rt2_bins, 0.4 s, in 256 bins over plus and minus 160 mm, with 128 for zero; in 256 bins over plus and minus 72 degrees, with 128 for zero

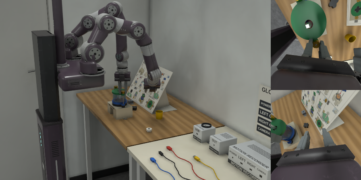R 466 -50 184, 26 72 -64, 94 -34 0, 44. L 314 20 174, 1 1 -100, 88 -48 1, 24. Base. Camera -436 -1794 803, 40 87 -30, 91 -42 0

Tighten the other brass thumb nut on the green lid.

0 128 128 128 128 128 128 135 128 128 128 128 128 48 254 128 128 128
